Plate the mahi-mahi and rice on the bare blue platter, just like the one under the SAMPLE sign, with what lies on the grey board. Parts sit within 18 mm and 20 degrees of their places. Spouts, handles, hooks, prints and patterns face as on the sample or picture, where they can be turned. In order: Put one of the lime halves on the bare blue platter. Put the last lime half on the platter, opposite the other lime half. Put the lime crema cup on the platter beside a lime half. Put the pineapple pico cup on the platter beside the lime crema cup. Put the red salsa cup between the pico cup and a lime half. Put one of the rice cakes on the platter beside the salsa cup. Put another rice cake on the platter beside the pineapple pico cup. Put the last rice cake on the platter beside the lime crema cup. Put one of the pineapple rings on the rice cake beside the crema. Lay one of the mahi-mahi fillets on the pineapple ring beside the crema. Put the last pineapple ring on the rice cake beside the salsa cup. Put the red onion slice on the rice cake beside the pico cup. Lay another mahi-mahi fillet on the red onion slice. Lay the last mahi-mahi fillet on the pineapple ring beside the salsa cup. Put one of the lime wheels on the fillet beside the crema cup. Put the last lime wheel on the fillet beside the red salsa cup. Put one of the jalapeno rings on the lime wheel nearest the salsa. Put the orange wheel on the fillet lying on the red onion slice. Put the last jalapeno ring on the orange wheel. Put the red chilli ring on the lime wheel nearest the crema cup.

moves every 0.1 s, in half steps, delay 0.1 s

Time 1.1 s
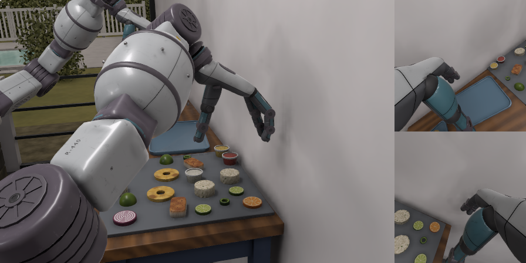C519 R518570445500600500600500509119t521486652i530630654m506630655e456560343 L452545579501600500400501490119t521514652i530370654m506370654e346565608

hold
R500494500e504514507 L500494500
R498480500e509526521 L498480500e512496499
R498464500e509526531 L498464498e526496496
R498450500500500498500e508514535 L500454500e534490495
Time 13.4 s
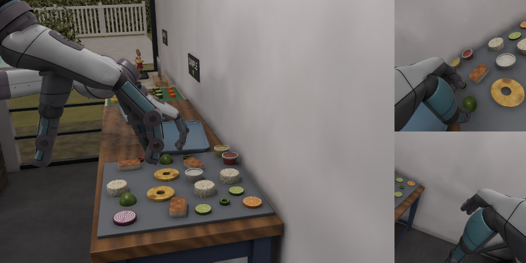C519 R467546366501600500600499509119t521486652i530630654m506630655e393550276 L473607529501600500404501473059t522482653i534403655m509402654e365565603

L500510500
L500510498
L500510500
L500510500
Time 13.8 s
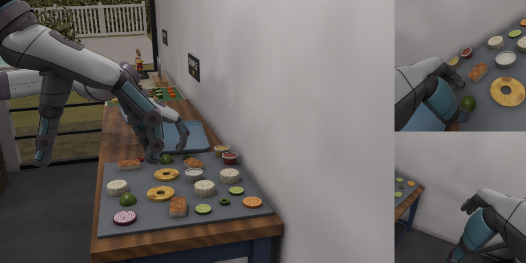C519 R467546366501600500600499509119t521486652i530630654m506630655e393550276 L473609529501600500404501473059t522482653i534403655m509402654e365566603

L500510500
L500512500
L500512500
L500510500
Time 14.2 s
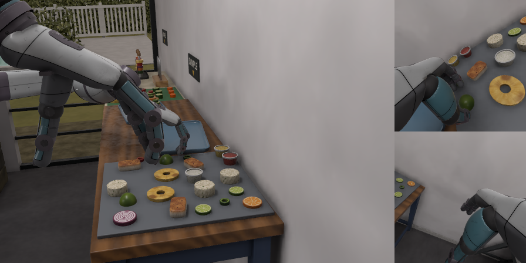C519 R467546366501600500600499509119t521486652i530630654m506630655e393550276 L473611529501600500404501473059t522482653i534403655m509402654e365567603

L500510500
L500512500
L500512500
L500510500
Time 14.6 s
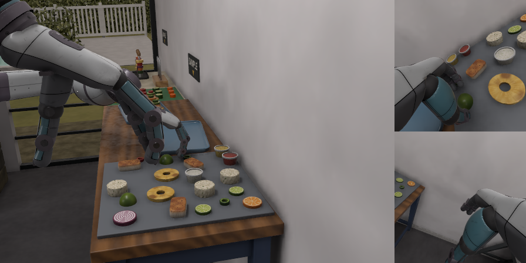C519 R467546366501600500600499509119t521486652i530630654m506630655e393550276 L473614529501600500404501473059t522482653i534403655m509402654e364567603

L500510500
hold
L500504500
L500504500
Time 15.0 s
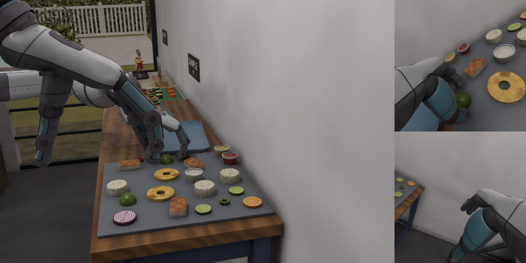C519 R467546366501600500600499509119t521486652i530630654m506630655e393550276 L473616529501600500404501473059t522482653i534403655m509402654e364568603

L500500500
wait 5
Lt500499500
Lt500496500i500504500m500504500
Lt500495500i500505500m500505500
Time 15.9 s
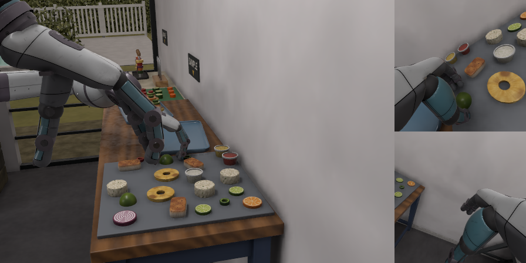C519 R467546366501600500600499509119t521486652i530630654m506630655e393550276 L473616529501600500404501473059t522481653i534403655m509403654e364568603

Lt500495500i500505500m500505500
Lt500496500i500505500m500505500
Lt500496500i500505500m500505500
Lt500496500i500505500m500505500
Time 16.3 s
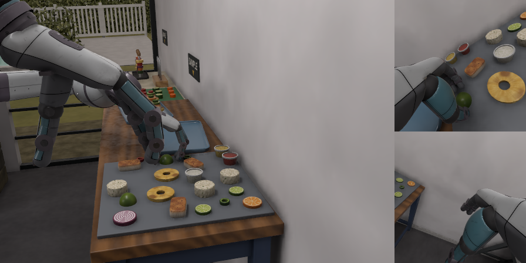C519 R467546366501600500600499509119t521486652i530630654m506630655e393550276 L473616529501600500404501473047t522476653i534409655m509409654e364568603

Lt499496500i500505500m500505500
Lt499496500i500505500m500505500
Lt500495500i500505500m500505500
Lt500495500i500505500m500505500
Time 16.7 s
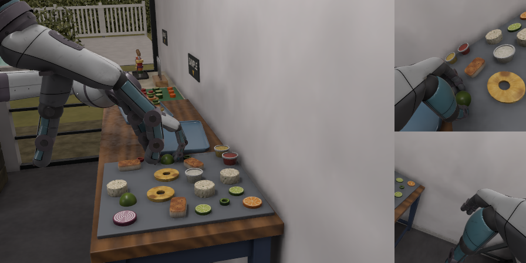C519 R467546366501600500600499509119t521486652i530630654m506630655e393550276 L473616529501600500404501473037t521473653i534416655m509416654e364568603

Lt500500499i500501500m500505500
Lt500497500i500502500m501500500
Lt500494499i500503499m500500499
Li500502499
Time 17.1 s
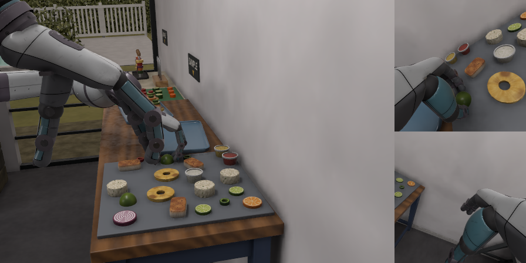C519 R467546366501600500600499509119t521486652i530630654m506630655e393550276 L473616529501600500404501473034t521472654i534417655m509419655e364568603

L500498500i499503499m500502499
L500490500
L500478500
L500466500
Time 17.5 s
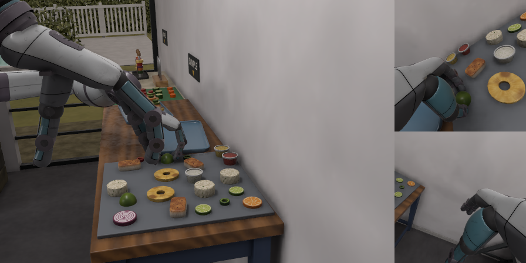C519 R467546366501600500600499509119t521486652i530630654m506630655e393550276 L473614529501600500404501473033t521471653i533417655m509418654e364568603

L500460500
L500462500
L500474500
L502486500
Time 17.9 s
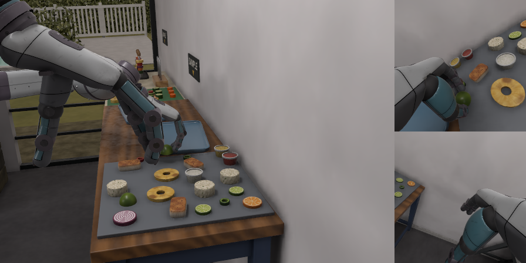C519 R467546366501600500600499509119t521486652i530630654m506630655e393550276 L473607529501600500404501473033t521471653i533418655m509419654e365566603

hold
L500500500
hold
L498492500
L500478502
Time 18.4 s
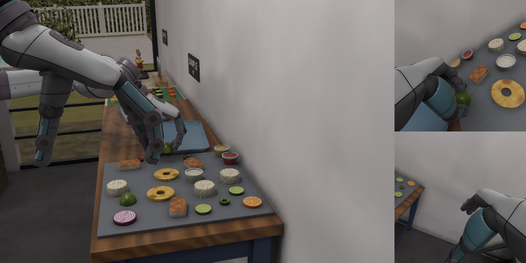C519 R467546366501600500600499509119t521486652i530630654m506630655e393550276 L473606529501600500404501473033t521471653i533418655m509419654e365566603

L500460508500502500500
L499446515498504500500
L498438535498508500500
L497436560500510500500e454466516
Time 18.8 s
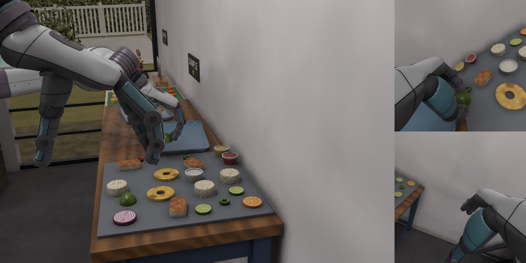C519 R467546366501600500600499509119t521486652i530630654m506630655e393550276 L473596531501600500403501475033t521471653i533418655m509419654e364563603

L493450590500510500500t501495499i500503500
L491468608500512500500
L490486621498512500500
L491496625498512500500
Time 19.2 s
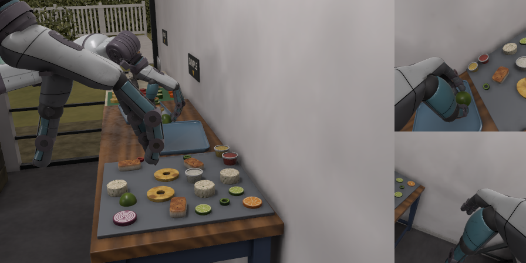C519 R467546366501600500600499509119t521486652i530630654m506630655e393550276 L471587551501600500401501483032t521471653i534418655m509419654e352557607

L493500625500510500500
L493502625500510500500
L490502623500512500500
L490500623500512498500
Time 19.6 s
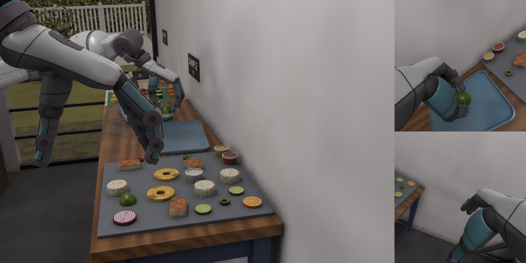C519 R467546366501600500600499509119t521486652i530630654m506630655e393550276 L470587577500600499400500492032t521471653i534418655m509419654e337554609

L490504623500512498500
L492506623500510500500
L493524616502510500500
L493548608502512500500
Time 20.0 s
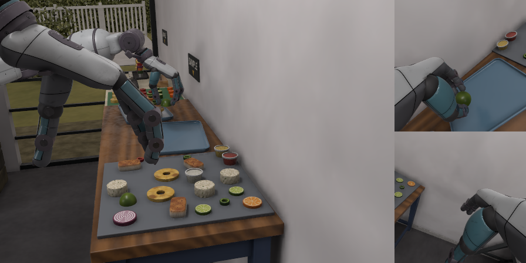C519 R467546366501600500600499509119t521486652i530630654m506630655e393550276 L467588604501600499400501500032t521471653i534418655m509419654e330551609

L492570586500510500500
L496580556500508500500
L498578527
L498566511
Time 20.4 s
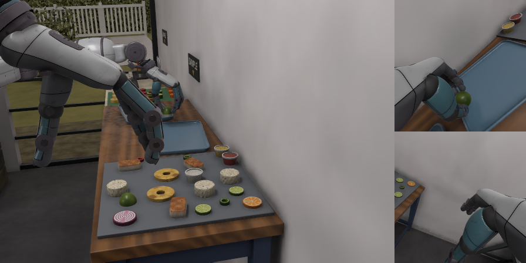C519 R467546366501600500600499509119t521486652i530630654m506630655e393550276 L466603620500600499400501507032t521471653i534418655m509419654e329552609

L498550502
L500534500
L500518500
hold
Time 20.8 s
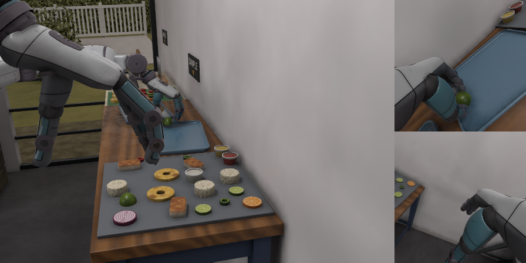C519 R467546366501600500600499509119t521486652i530630654m506630655e393550276 L466612620501600500400501507032t521471653i534418655m509419654e329553609

hold
hold
L500500500
L500506500
L500508500
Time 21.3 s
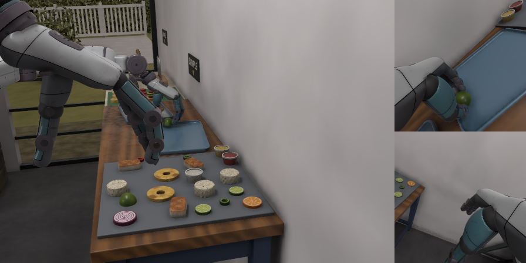C519 R467546366501600500600499509119t521486652i530630654m506630655e393550276 L466613620501600500400501507032t521471653i534418655m509419654e329553609

L500510500500502500500
L500508500
L500510500
L500508500
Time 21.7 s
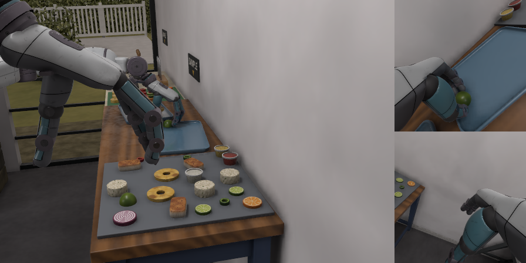C519 R467546366501600500600499509119t521486652i530630654m506630655e393550276 L466615620501600500400501508032t521471653i534418655m509419654e329553609

L500510500
L500508500
L500506500
L500500500
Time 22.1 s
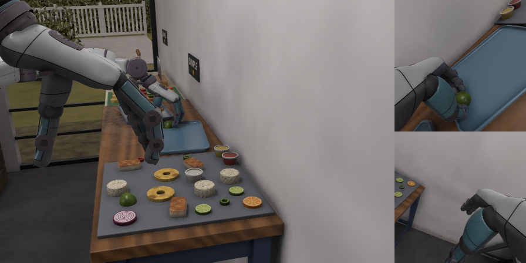C519 R467546366501600500600499509119t521486652i530630654m506630655e393550276 L466616620501600500400501508032t521471653i534418655m509419654e329554609

hold
hold
hold
hold
hold
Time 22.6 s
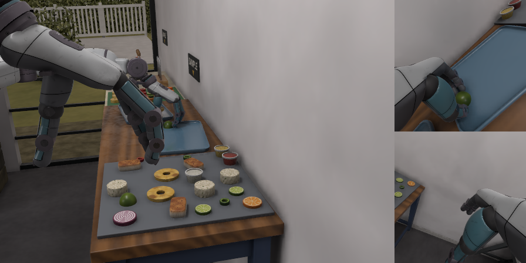C519 R467546366501600500600499509119t521486652i530630654m506630655e393550276 L466616620501600500400501508032t521471653i534418655m509419654e329554609

Lt501498500i500501500m500501500
Lt500499500i500501500m500501500
Lt500501500i500499500m500499500
hold
Lt500501500i500498500m500498500
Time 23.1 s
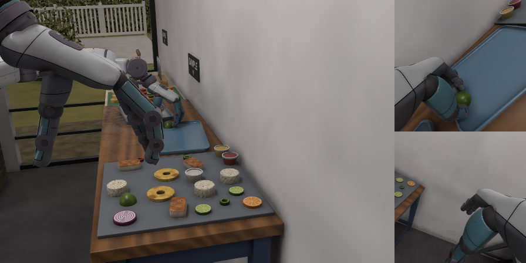C519 R467546366501600500600499509119t521486652i530630654m506630655e393550276 L466616620501600500400501508035t521472653i534417655m509418654e329554609

Lt500501500i500498500m500498500
Lt500505500i500494500m500495500
Lt500505500i500490499m500493500
Lt500503500i500491499m500494500
Lt500500499i500496500
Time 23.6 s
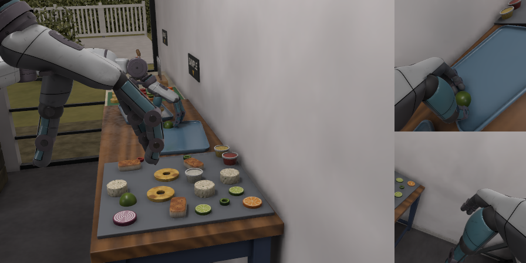C519 R467546366501600500600499509119t521486652i530630654m506630655e393550276 L466616620501600500400501508044t521476653i534411655m509413654e329554609

Lt500498500i500501500
Li500503500
hold
hold
L498490500t500502500i500498500m500498500
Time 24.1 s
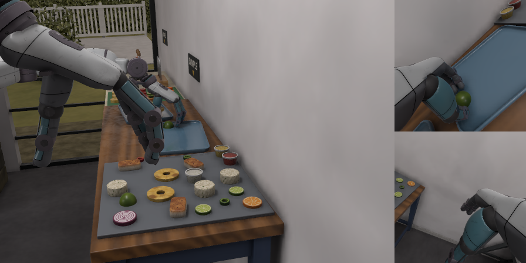C519 R467546366501600500600499509119t521486652i530630654m506630655e393550276 L466616620501600500400501508046t521475653i534409654m509409654e329554609

L498478500t500505500i500496500m500495500
L500460500
L502444498
L500426492t500501500
